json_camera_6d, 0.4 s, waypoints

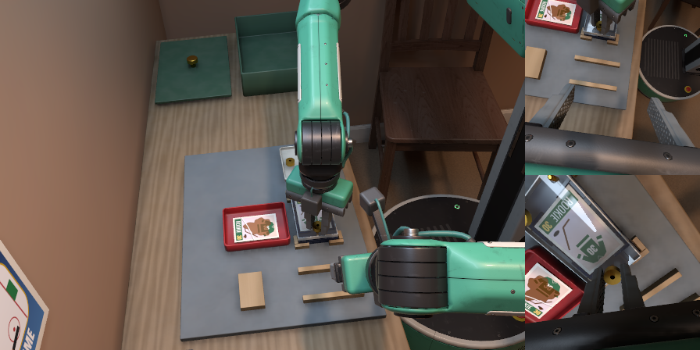R 106 95 955, 6 71 70, 89 29 -36, 20. L 158 136 740, -1 14 99, 99 -10 3, 90. Camera 1603, -6 -71 -70
{"right": {"position": [0.106, 0.095, 0.955], "rotation": [0.460, -0.645, 0.611, 0.886, 0.290, -0.361], "gripper": 0.020}, "left": {"position": [0.158, 0.136, 0.740], "rotation": [-0.106, -0.985, 0.134, 0.994, -0.103, 0.028], "gripper": 0.090}}

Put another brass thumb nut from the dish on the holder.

{"right": {"position": [0.107, 0.100, 0.960], "rotation": [0.460, -0.644, 0.611, 0.886, 0.290, -0.361], "gripper": 0.000}, "left": {"position": [0.158, 0.136, 0.740], "rotation": [-0.106, -0.985, 0.134, 0.994, -0.103, 0.028], "gripper": 0.090}}
